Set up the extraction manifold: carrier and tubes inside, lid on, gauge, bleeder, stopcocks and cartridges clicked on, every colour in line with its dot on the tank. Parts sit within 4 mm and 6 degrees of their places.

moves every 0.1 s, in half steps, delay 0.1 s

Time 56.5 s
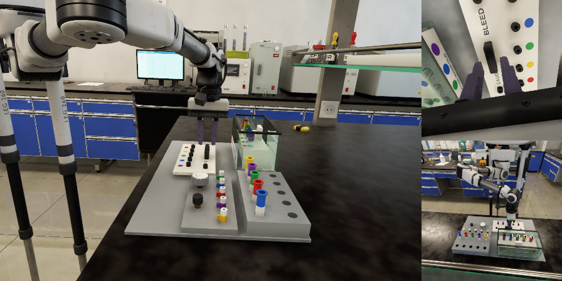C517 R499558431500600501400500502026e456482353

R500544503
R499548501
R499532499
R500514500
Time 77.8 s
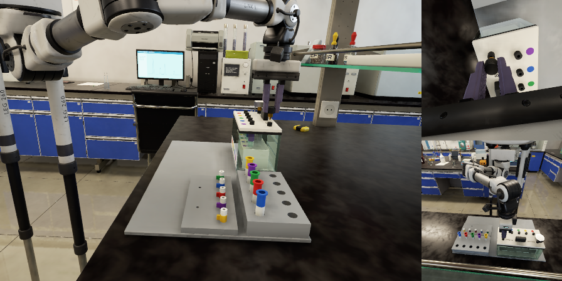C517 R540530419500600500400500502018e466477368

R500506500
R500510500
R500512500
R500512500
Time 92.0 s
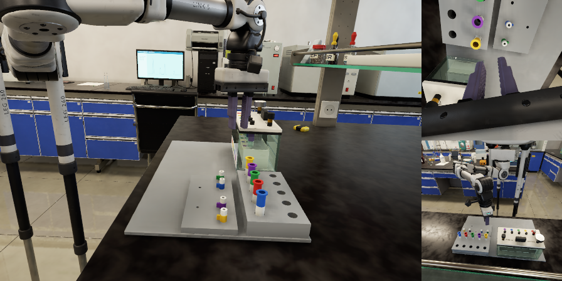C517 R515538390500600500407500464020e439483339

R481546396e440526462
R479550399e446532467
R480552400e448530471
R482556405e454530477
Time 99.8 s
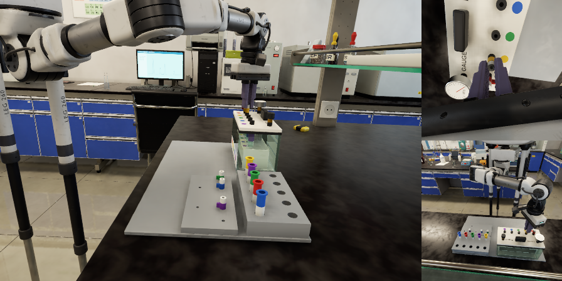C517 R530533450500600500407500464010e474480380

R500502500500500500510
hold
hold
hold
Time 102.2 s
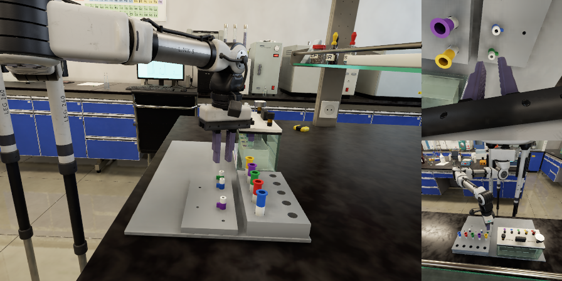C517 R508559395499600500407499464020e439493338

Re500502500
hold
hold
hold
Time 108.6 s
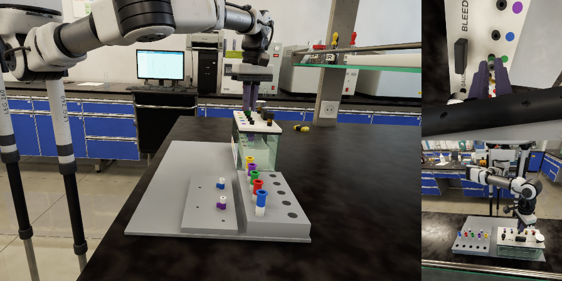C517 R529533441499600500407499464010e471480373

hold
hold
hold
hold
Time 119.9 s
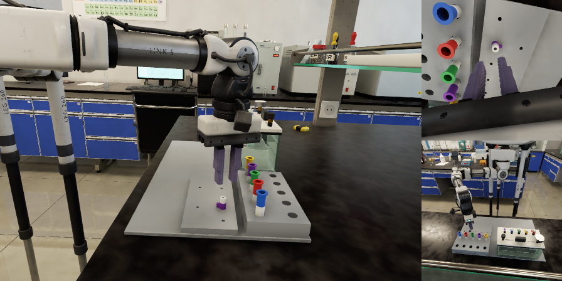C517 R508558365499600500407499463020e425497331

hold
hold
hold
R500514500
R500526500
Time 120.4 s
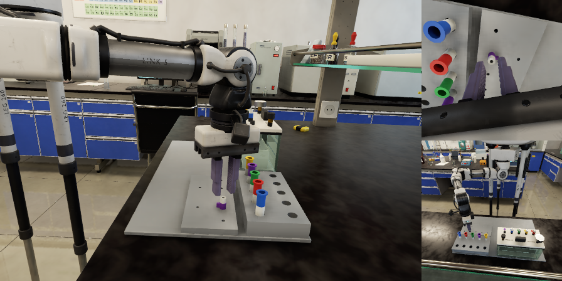C517 R508560363499600500407499463020e424498330

R499528501
R500518500
R500510500
R500504500
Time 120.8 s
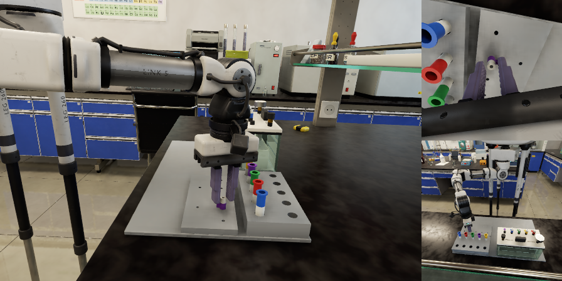C517 R507565363499600500407499463020e424501330

hold
R500500500500500500480
hold
hold
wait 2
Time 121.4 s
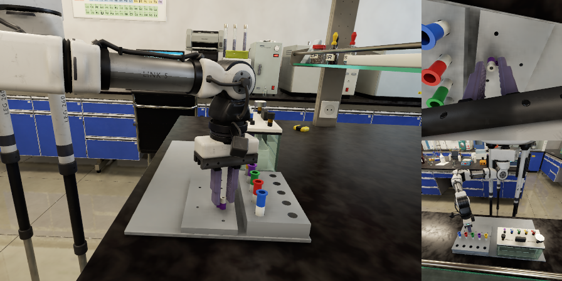C517 R507565363499600500407499463012e424501330

hold
R500496500
R500480500e501480501
R500458503
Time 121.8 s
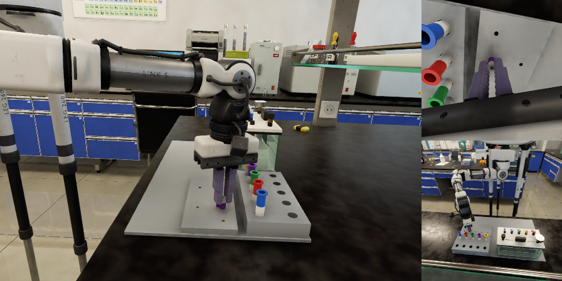C517 R507564363499600500407499463010e424499330

R506432517
R513414533
R521410557e535456518
R526418575e552454529
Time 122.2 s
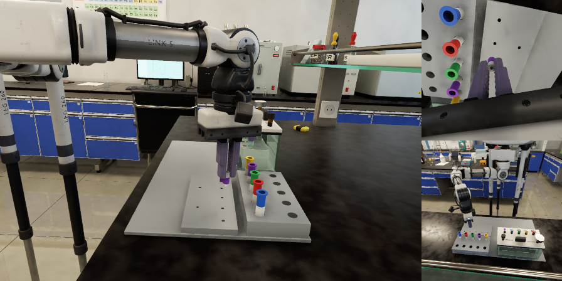C517 R510548369500600500407500464010e428492332

R531430588e558458534
R532440595e567466542
R536448600e570472548
R536456603e570472554
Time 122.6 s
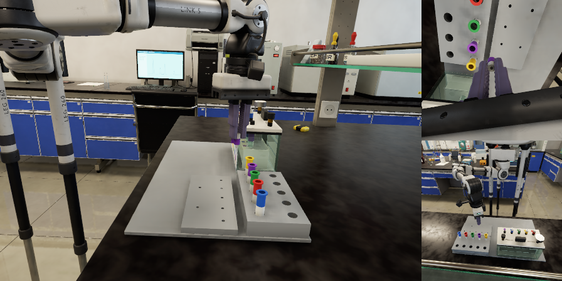C517 R517535388499600500407499464010e441484341

R537462605e571476559
R537466607e569480563
R539476606e568486568
R536486600e561490567
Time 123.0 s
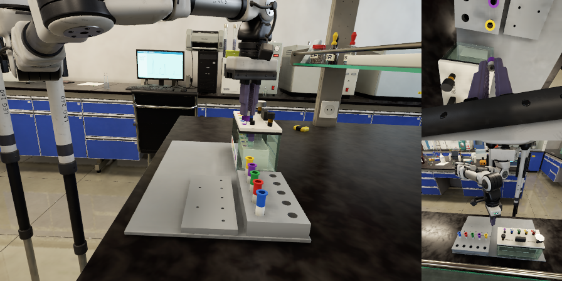C517 R525528410499600500407499463010e456480353

R527500577e546498553
R518510552e530502535
R510512525e515504516
Re504502504
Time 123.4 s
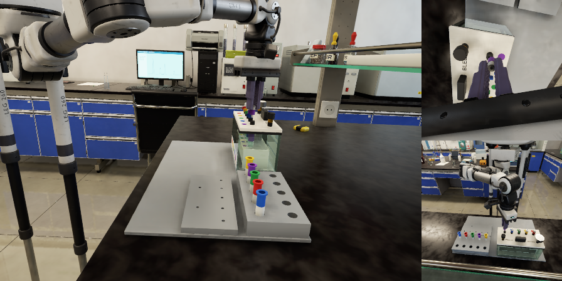C517 R529529421499600500407499464010e463480362

hold
hold
hold
R500502500
R501506499
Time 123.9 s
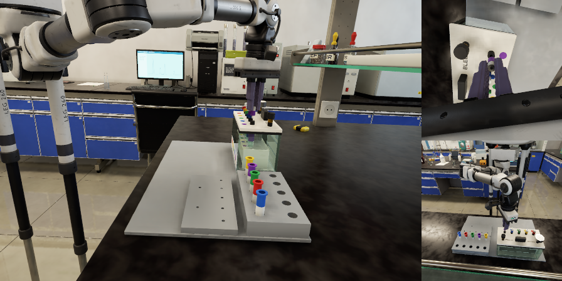C517 R529530421499600500407500464010e463480361

R501510499
R501512499
R500512500
R500512500
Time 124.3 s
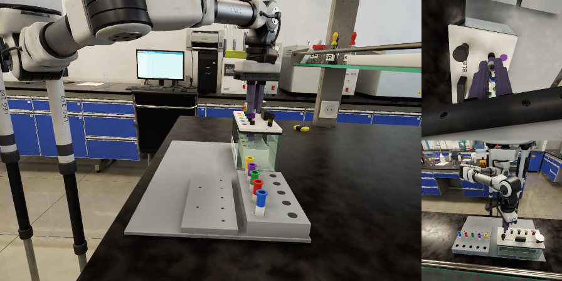C517 R529532421499600500407499463010e463481361

R500512500
R500512500
R500514500
R500518500
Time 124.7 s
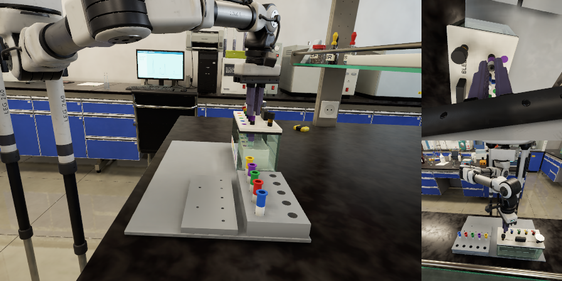C517 R529533421500600500407500464010e463482361

R500524500
R500526500
R503502500500500500500
R501502499
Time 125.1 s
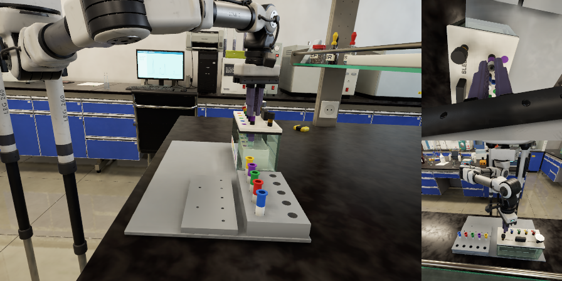C517 R529533421500600500407500464010e463482361

hold
R500502500500500500500
hold
hold
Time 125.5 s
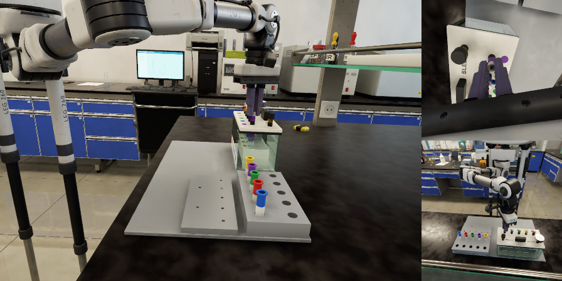C517 R529533421500600500407500463010e463483361

R500500500
R500498500
R500496500
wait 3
R500500500
R500502500500500500510
hold
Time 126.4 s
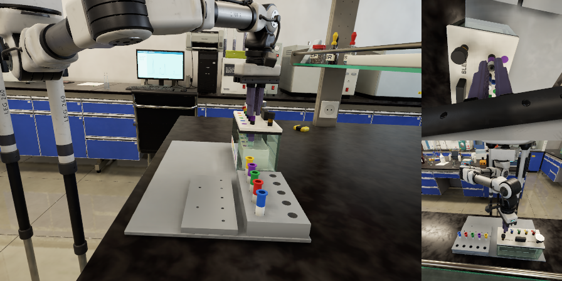C517 R529533421500600500407500464010e463482361

hold
hold
R500498500
R499484499
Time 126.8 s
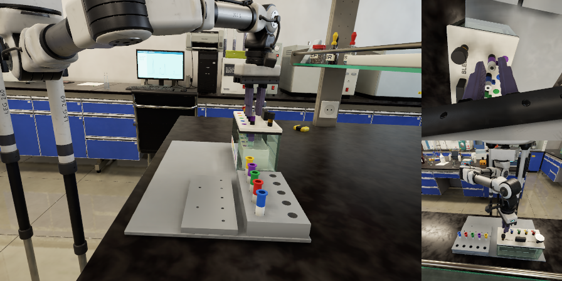C517 R529533421500600500407500464020e463483361

R500466494
R499454475500504500500
R496456451499508501509e475474480
R494478421500514500500e460482461
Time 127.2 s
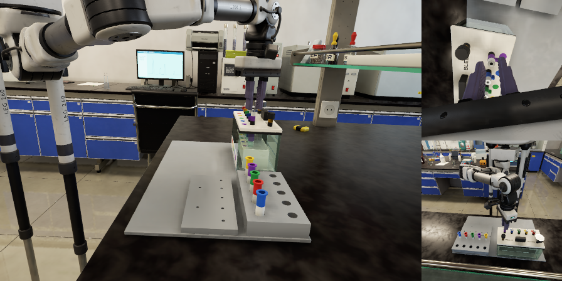C517 R529528420500600500407500464020e462480360

R491504403500518500500e454500450
R491528394500520500500e452516445
R493538396500520500500e452520448
R493546398500520500500e455522454
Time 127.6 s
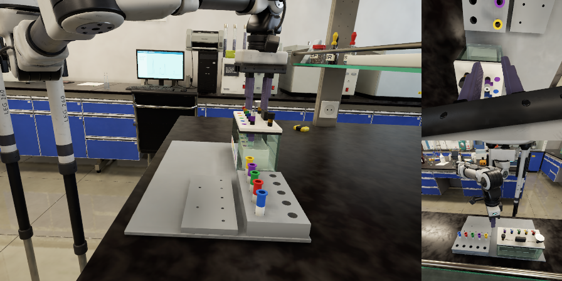C517 R527528399500600500403500477029e451481349

R493550401499520501500
R492556406499520501500
R493558407500520500500e463530466
R493558410500518500500e465528470
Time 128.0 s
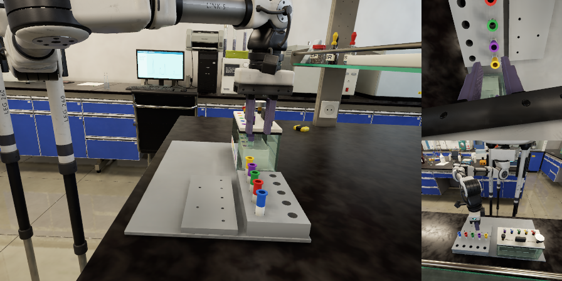C517 R526537382499600500401499489029e445485343

R494556418499518499500e466524475
R496548439499512499500
R497536459500508500500
R498520482
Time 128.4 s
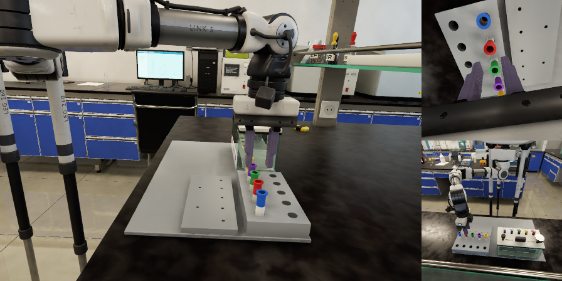C517 R524549364500600500400500501029e438491337

R498508493
hold
hold
R500516500
R500530500
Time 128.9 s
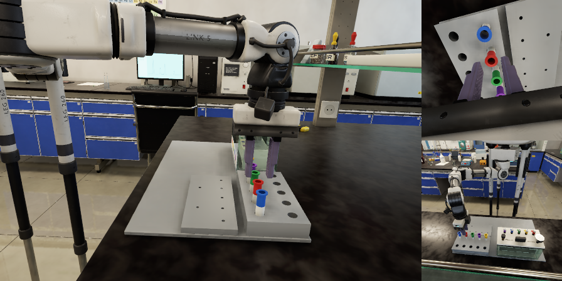C517 R524551363500600500400500502029e438492337

R500534500
R500522500
R500512500
hold
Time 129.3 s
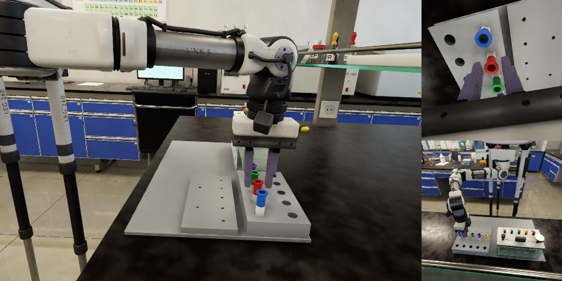C517 R524556363499600500400499502029e438495337

hold
R500500500500500500471
hold
hold
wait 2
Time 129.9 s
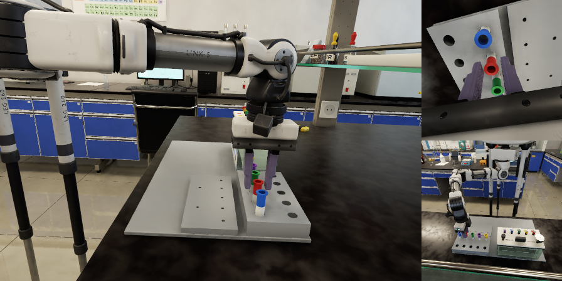C517 R524557363499600500400499502021e438496337

hold
R500496500
R500480500
R500460500e500472503
R500432500
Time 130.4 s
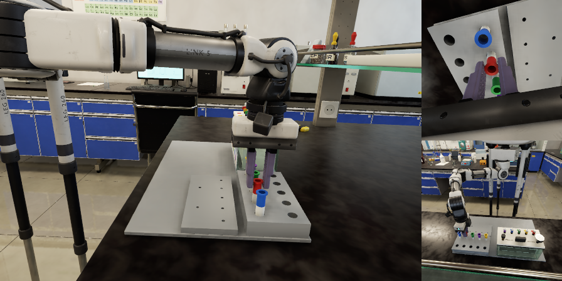C517 R524554363499600500400499502020e438493337

R500410506
R503402527
R502408551e516448521
R505422575
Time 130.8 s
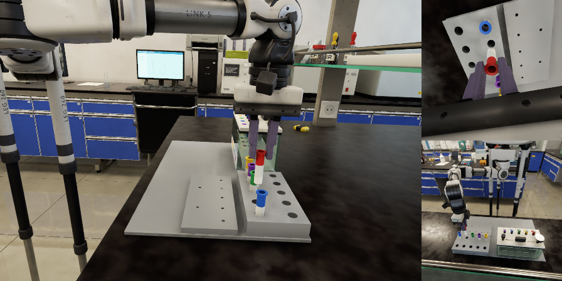C517 R524537366500600500400500502020e439484339

R504432590
R504446599e536466535
R506452603
R506458606
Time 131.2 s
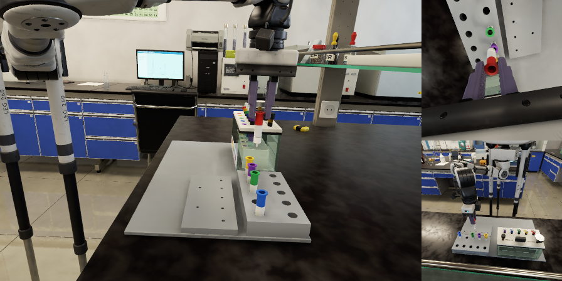C517 R525525382500600500400500502020e444478344

R505460607e542474546
R505466607e545474552
R506468609e544474556
R505472610500498500500
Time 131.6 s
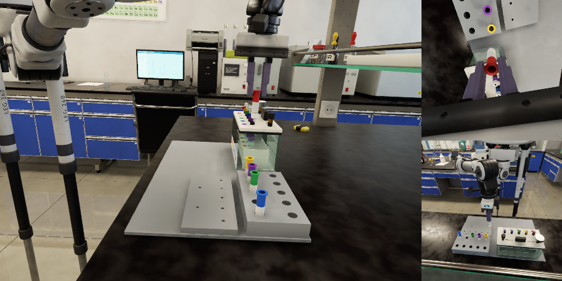C517 R527516406499600500400499502020e455472357

R505474610
R505478613e546486569
R506482612e543482575
R505486613e542488576
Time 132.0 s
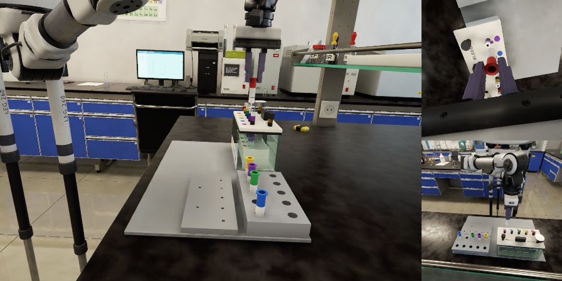C517 R528511429499600500400499501020e465468370

R505490613e539494579
R506502609e536498579
R506510600
R503520573
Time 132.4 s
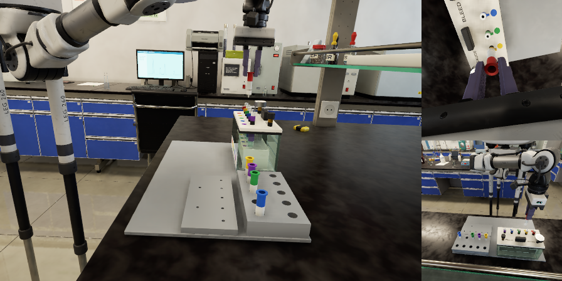C517 R529510451499600500400499501020e472468386

R502526545
R502520518
hold
hold
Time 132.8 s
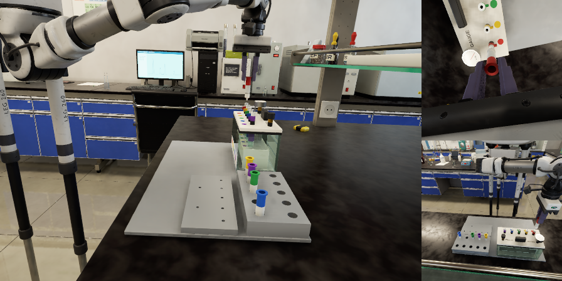C517 R530514459500600500400500502020e475470390

hold
R500502500
R500506500
R500510500
R500512500
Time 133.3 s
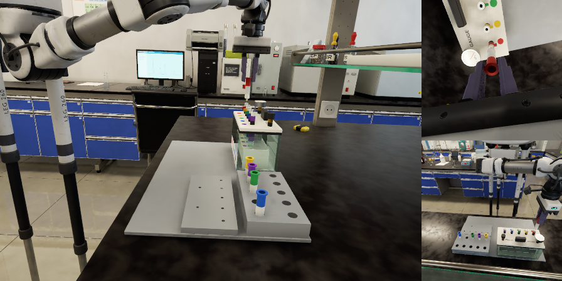C517 R530514460500600500400500501020e475470390

R500514500
R500514500
R500516500
R500518500
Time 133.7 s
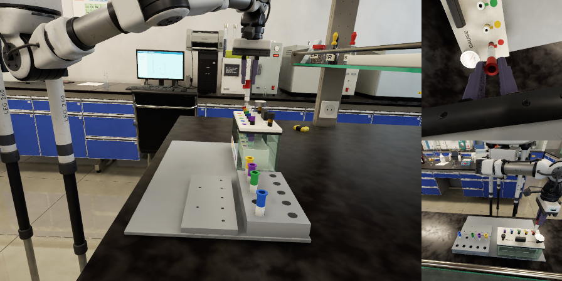C517 R530516459500600500400500502020e475471390

R500522500
R500524500e500504497
R500526500
R500526500
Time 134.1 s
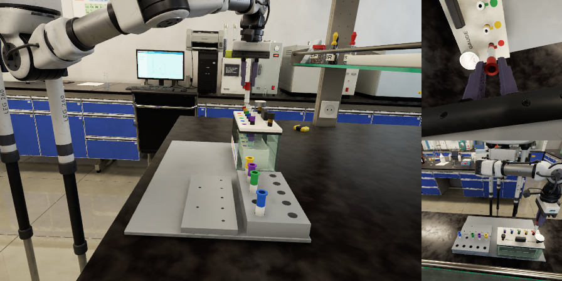C517 R530517460500600500400500501020e475471389

R501530499
R503502500500500500500
R504502498499500501500
hold
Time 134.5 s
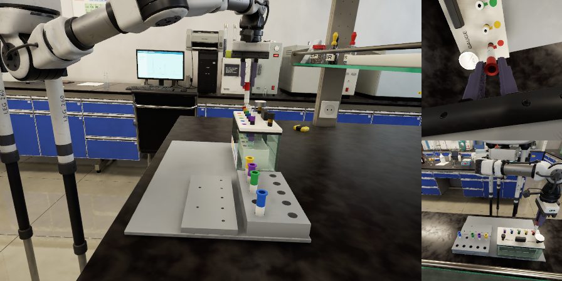C517 R530517460500600500400500501020e475472389

hold
hold
hold
R501500499
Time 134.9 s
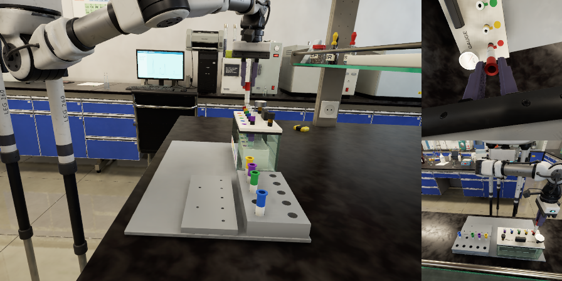C517 R530517460500600500400500501020e475472389

hold
R500498500
R500498500500500500500
hold
hold
R500500500
R500502500500500500510
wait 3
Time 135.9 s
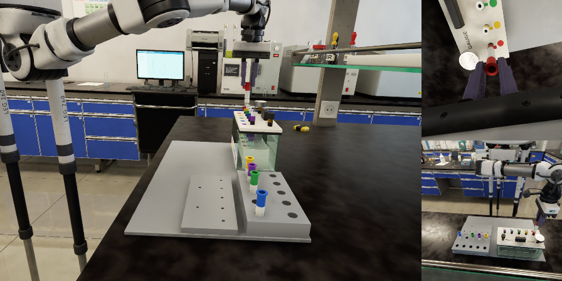C517 R530518459499600500400499501028e475472389

hold
hold
R500496500
R500480500
R500462497
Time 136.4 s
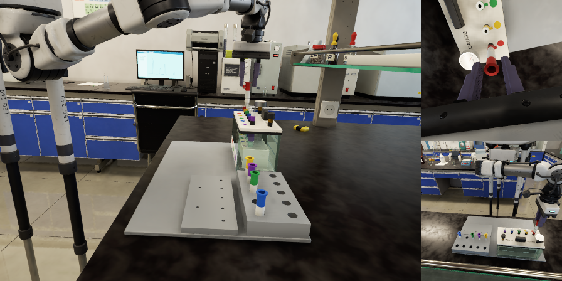C517 R530517459499600500400499501030e475472389

R499450480e488474495
R498452460e482472478
R495478428e477486449
R494512405e471504425
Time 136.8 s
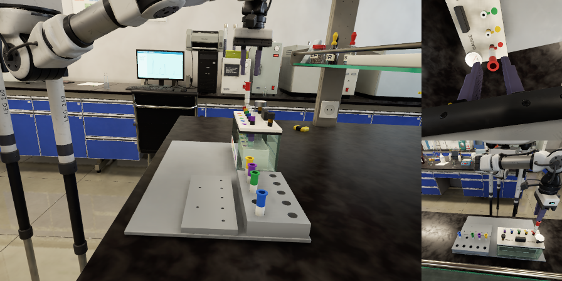C517 R530508454500600500400500501030e473468388

R494542394
R493554396
R493560398e465530419
R493564401e461526427
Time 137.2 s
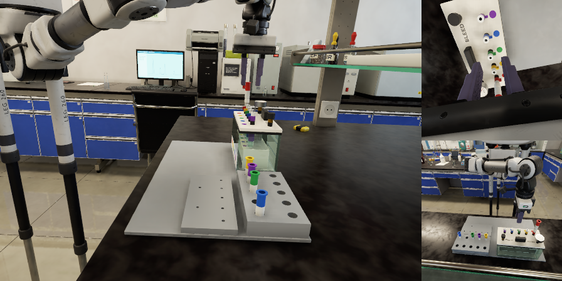C517 R528518431500600501400500501030e465472368

R493568404
R493572407
R495574408
R495576411500502500500e462536446
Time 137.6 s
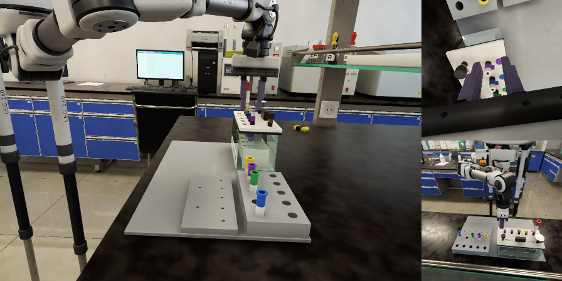C517 R526532412499600500400499501030e457480355

R493576415e464534453
R495574422e464532459
R495564444
R497548465
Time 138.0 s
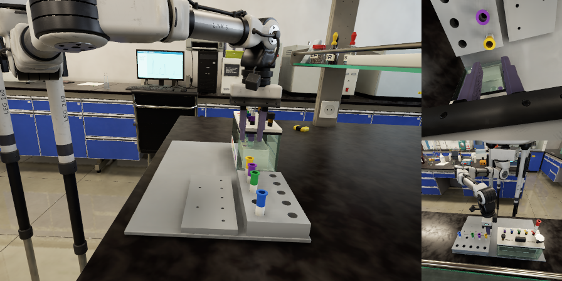C517 R525547396499600501400499502030e450487346

R499526486
R500510494
hold
hold
hold
